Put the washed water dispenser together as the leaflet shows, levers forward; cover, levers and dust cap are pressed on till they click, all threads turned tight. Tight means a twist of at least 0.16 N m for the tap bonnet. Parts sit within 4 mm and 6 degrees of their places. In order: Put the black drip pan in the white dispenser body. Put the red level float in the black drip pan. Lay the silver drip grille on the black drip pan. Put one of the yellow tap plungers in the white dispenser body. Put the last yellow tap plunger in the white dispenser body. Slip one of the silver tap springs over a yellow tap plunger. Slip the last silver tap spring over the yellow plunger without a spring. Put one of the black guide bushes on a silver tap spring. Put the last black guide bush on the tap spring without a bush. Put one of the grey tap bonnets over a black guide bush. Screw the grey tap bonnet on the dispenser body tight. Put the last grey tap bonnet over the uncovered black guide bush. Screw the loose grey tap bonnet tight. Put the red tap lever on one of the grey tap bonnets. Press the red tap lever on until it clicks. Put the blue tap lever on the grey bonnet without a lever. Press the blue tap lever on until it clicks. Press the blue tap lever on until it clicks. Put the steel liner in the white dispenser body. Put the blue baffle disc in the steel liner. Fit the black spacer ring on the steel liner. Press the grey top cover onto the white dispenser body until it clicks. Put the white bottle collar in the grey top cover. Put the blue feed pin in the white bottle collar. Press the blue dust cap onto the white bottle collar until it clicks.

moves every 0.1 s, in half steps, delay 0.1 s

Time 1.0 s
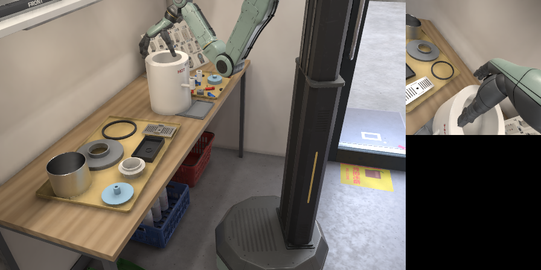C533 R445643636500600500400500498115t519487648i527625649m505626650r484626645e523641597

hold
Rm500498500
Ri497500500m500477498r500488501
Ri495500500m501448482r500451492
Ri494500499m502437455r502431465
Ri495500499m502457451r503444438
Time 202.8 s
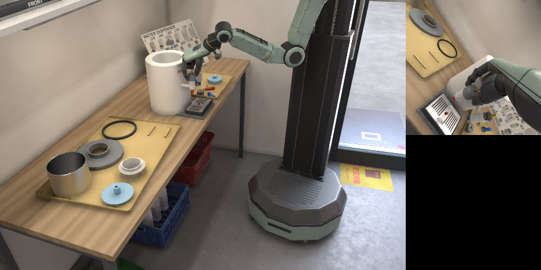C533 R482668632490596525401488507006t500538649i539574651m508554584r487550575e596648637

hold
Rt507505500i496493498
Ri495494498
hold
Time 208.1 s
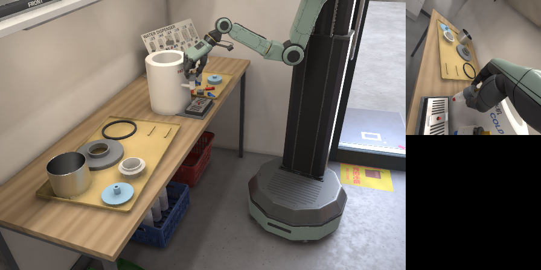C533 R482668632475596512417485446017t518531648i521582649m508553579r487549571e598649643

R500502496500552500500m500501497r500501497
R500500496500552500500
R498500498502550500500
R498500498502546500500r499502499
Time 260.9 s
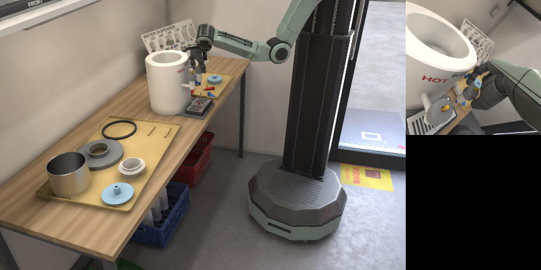C533 R490669654504599515478486596013t499533648i541578650m508554584r487550575e579642633

Rt508510500i494491498
Rt509506500
Rt508505500i496494498
Ri495494498
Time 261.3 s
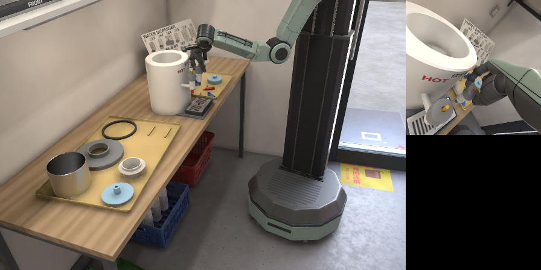C533 R490669654504599515478486596004t500540648i540572649m508554584r487550575e579642633

Ri495495498
Rt508505500
Ri496495498
Rt509505500i496495498
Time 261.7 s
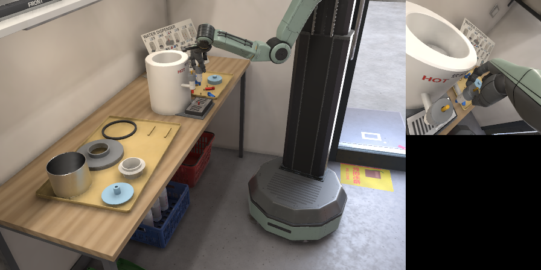C533 R490669654504599515477486596007t501538648i538574649m508554584r487550575e579642633

Ri496494498
Ri496494498
R500500500t501499500i499500500
Rt499497500i501502500
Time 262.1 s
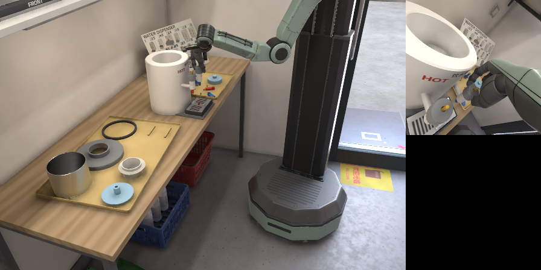C533 R490669654504599515477486596009t503537649i536576650m508554584r487550575e579642633

Rt498497500i503503500
hold
Rt497501500i504500500
Rt496503500i504497500
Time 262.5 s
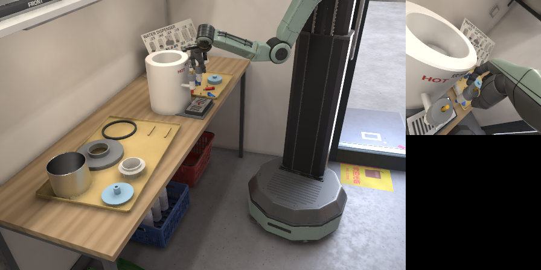C533 R490669654504599515478486596014t501533648i538579650m508554584r487550575e579642633

Rt496504500i504496500
Rt499504500i501496500
Rt504506500i497494499
Rt508509500i494492498
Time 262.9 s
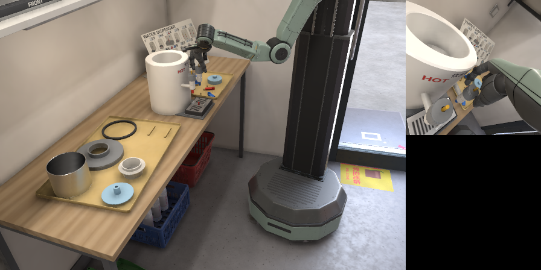C533 R490669654504599515478486596008t497537649i543575650m508554584r487550575e579642633

Rt508508500i494491498
Rt508505500i495494498
hold
hold
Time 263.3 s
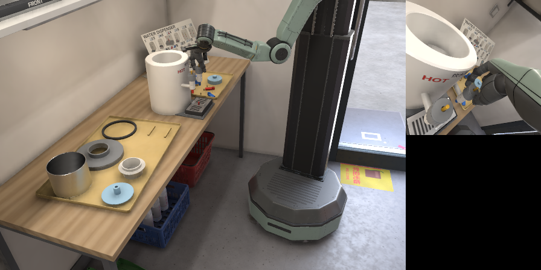C533 R490669654504599515478486596004t500540649i540573650m508554584r487550575e579642633

R500500500
hold
hold
Rt507505500
hold
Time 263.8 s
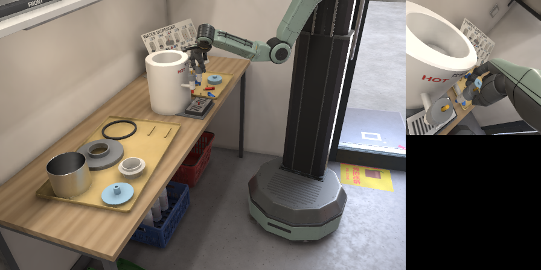C533 R490669654504599515478486596006t501539649i539574650m508554584r487550575e579642633

Ri496493498
Rt503506499i497494498
Rt499501500i501499500
Rt496498500i504502500
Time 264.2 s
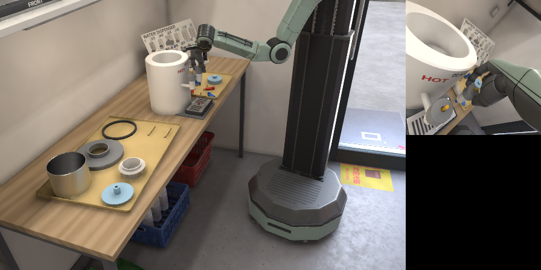C533 R490669654504599515478486596007t501538648i539574650m508554584r487550575e579642633

Rt498496500i501504500
Rt505493500i494508500
Rt514491500i486509500
Rt518492500i483508500
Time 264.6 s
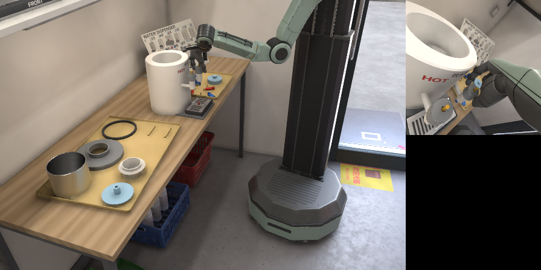C533 R490669654504599515478486596011t499535648i541577650m508554584r487550575e579642633

Rt498501500i501499500
Rt501500500i499500500m500499503r500499502
Rt507498500i493501500m500499505r500498505
Rm500499505
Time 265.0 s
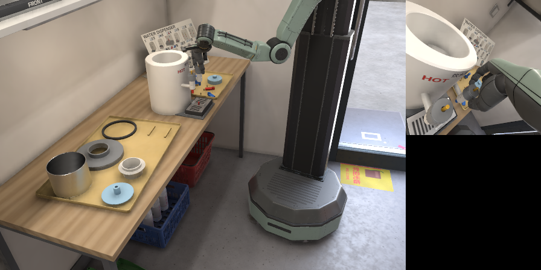C533 R490669654504599515478486596020t509529649i530583650m508553585r487550575e579642633

Rt506497500i494502500
Rt502497500i498503500
Ri499502500
Rt500499500
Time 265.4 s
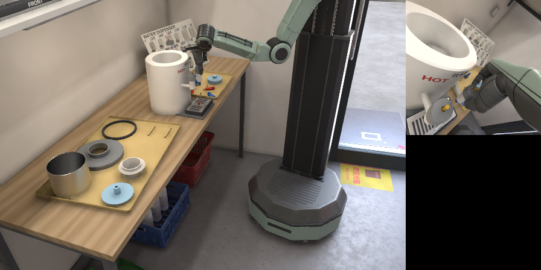C533 R490669654504599515478486596024t519526649i520586650m508552590r487548580e579642633

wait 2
R502498500498494504500
R502496500496480510500
R504496500496466512500
R504498500498458508500
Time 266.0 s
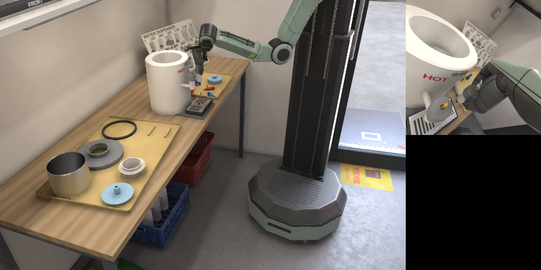C533 R490668653500599514471487595027t520524649i520588650m508552590r487548580e583644634

R502498502500452504500
R500500502500448502500
R502502502500448500500
R502500502500450500500
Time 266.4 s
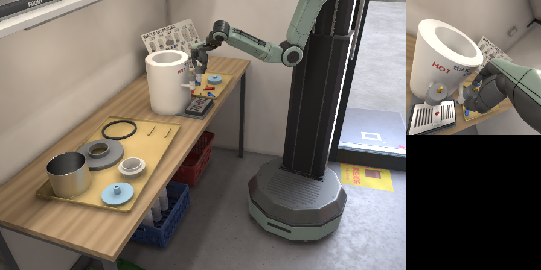C533 R490668654492599511440486579027t519524649i520588650m508552590r487548580e595648638

R502500500500454502500
R502500500500462502500
R500500502498474502500
R500500502498488500500
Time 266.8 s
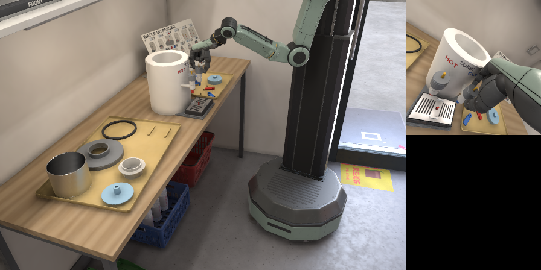C533 R490668653488599508416486553027t519524649i520588650m508552590r487548580e603650641

R500500500500496500500
hold
hold
Rt500505500i500497500
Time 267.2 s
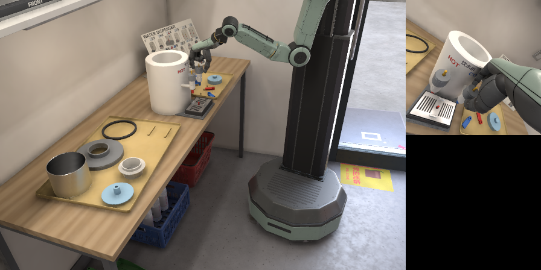C533 R490668654488599507413486548027t519524649i520588650m508552590r487548580e604650641

Rt500506500i500495500
Rt500506500
Rt500505500i500495500
Rt500500499i501495500
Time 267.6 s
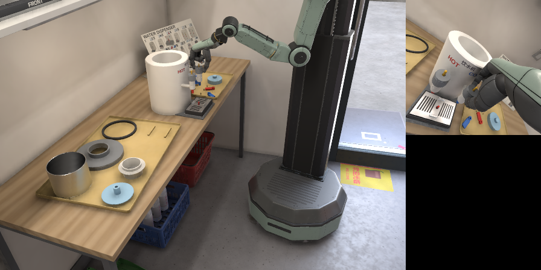C533 R490668654488599507414486548019t520530649i520584650m508552590r487548580e604650641

Rt501506498i501494499m500500499r500500499
Rt501513497i502488497m500500496r500500497
Rt501520495i502482495r500500496
Rm500500496r500500496
Rt502520495i503482495m500500496r500500497
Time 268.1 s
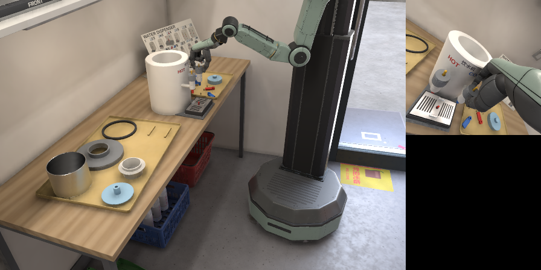C533 R490668654488599507414486548017t519531648i520582650m508552586r487548576e604650641

R500500500500508500500i503482495m500500496r500500497
R500500500500520500500m500500496r500501497
R498500498500534500500
R498500498500542500500m500500496r500501497
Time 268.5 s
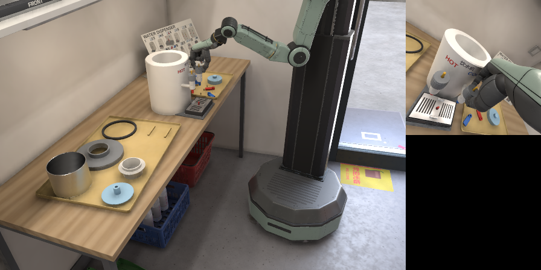C533 R490668654489599508419486557017t519531648i521582650m508552581r487549572e603650641

R498500498500548500500
R498500498500552500500m500501497r500501497
R498500498500552500500
R500500500500550498500
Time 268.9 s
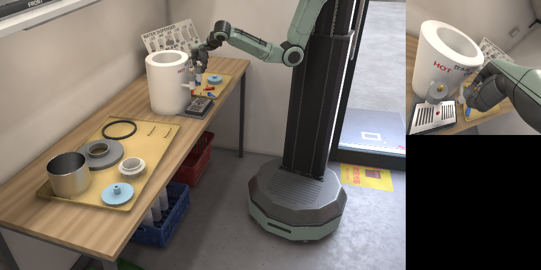C533 R490668653491599511442486580017t517531648i521582650m508553577r487550569e595648638

R500500500500546498500t507519495m500501499r500502499
R500500500502540500500
R500500500502530500500
Rt509520495
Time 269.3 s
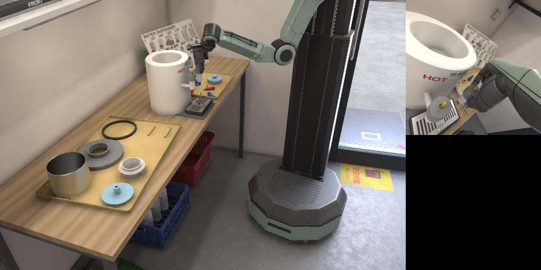C533 R490668653496599514475486596018t515531648i521582650m508554576r487552567e585645634

hold
Rt511520495i501483495
hold
R502500500500502500500t506511498i500490498
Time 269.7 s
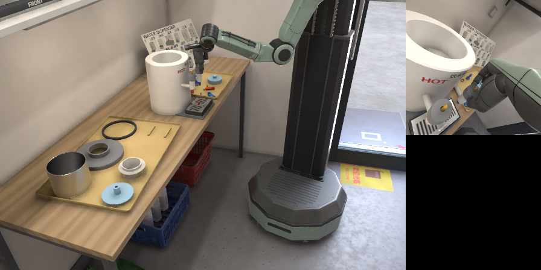C533 R490668653496599514478486596018t515531648i521581650m508554576r487552567e583644634

Rt500501500i501499500
Rt499500500i501500500
R500500500t499499500i500501500
hold
Rt500499500i499501500
Rt500496500i500504500
Rt503494500i499505500m500499506r500498505
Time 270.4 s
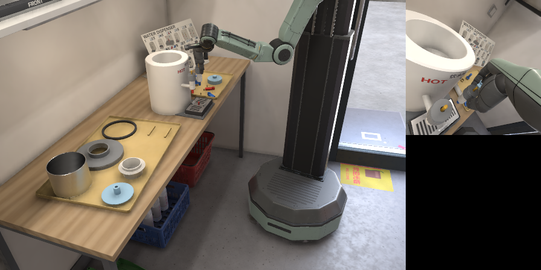C533 R490668653497599514479486597022t515529648i521584650m508554576r487552567e582644634

Rt504495500i499503500m500498509r500497508
Rt504498500m500498509r500497508
Rm500500507r500499506
Rr500500504
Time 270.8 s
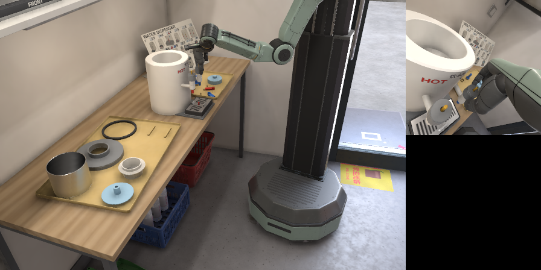C533 R490668653497599514479486597027t519524648i520588650m508552585r487549576e582644634

R500500500500492500500m499500503
R500500500500478500500
R502498502500464500500m500500501r500500501
R504498502500454500500i499500500
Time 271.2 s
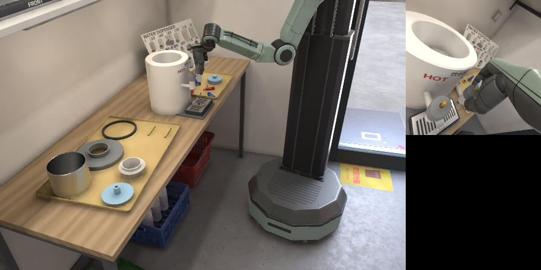C533 R490668653496599513471486595028t519524648i520588650m508552589r487549579e585645634

R502500500500452500500
R502500500500458502500
R500500500498470502500
R500500500498486500500
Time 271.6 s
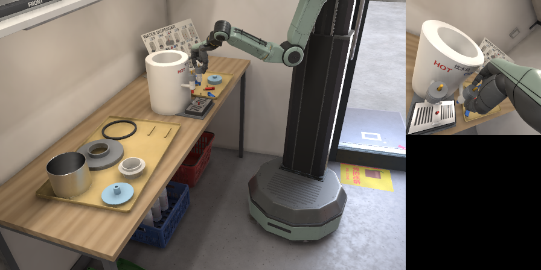C533 R490668653492599511441486579028t519524648i519589650m508552589r487549580e595648638

R500500500500496500500
hold
hold
Rt500503501i500496500
Rt500504500i500494500
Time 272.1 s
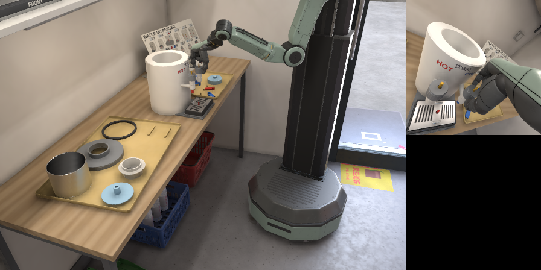C533 R490668653491599510436486575028t519524648i519589650m508552589r487549580e597649638

Rt500505500i500494500
Rt500505500i501494500
Rt500504500i500498500
Rt500502499i500496499
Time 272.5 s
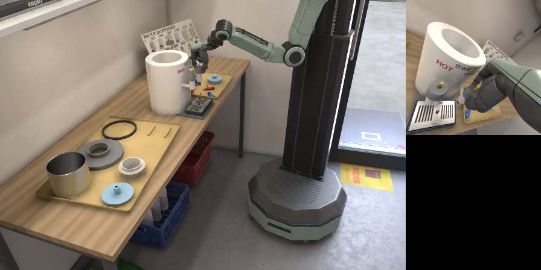C533 R490668653491599510436486575021t519528649i520584650m508552589r487549580e597649638

Rt501508498i502489497m500500498r500500498
Rt501515496i503482495m500500496r500500496
Rt501518496i503480495
Rm500500496r500500497
R500500500500508500500m500500496r500500497
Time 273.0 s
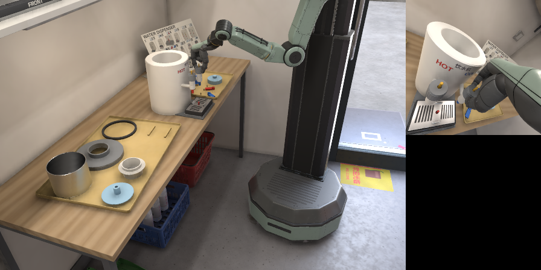C533 R490668654491599510436486575018t520530648i520581650m508552586r487549576e597649638

R502500500500522500500m500500496r500500497
R502500498502536500500m500500496r500501497
R500500498502546500500t503518496m500500496r500501497
R502500500500548500500
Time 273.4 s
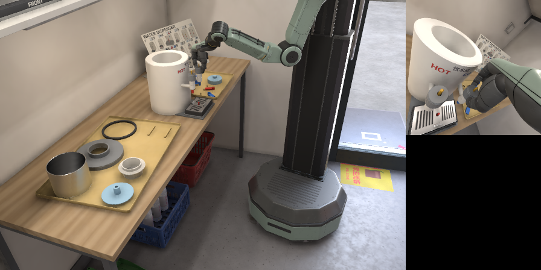C533 R490668653493599512452486587017t516531648i521581650m508553580r487550572e593647637

R504500500500544500500t508517496m500501497r500501497
R502500500500532500500
R502500500500516498500t511517496m500501498r500501498
hold
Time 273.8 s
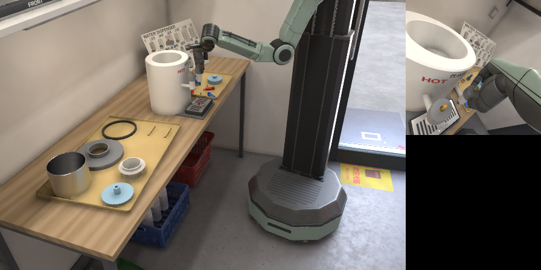C533 R490668654496599513476486596017t513531648i522580650m508553577r487551569e583644634

Rt513518496r500501499
hold
Rt508510498i500490497
R502498498t500501500i500499500r500499500
Rt500499500i500501500
R502498500t500499500
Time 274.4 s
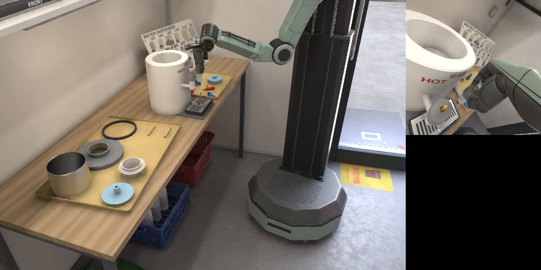C533 R490668653497599514478486597019t512530648i522582650m508554576r487551568e583644634

Rt500499500
Rt500499500i500500499
R500490500t500496500i499503500
R500474500t503495501i498506500m500499506r500499506
R500462500t505496501m500499507r500497507
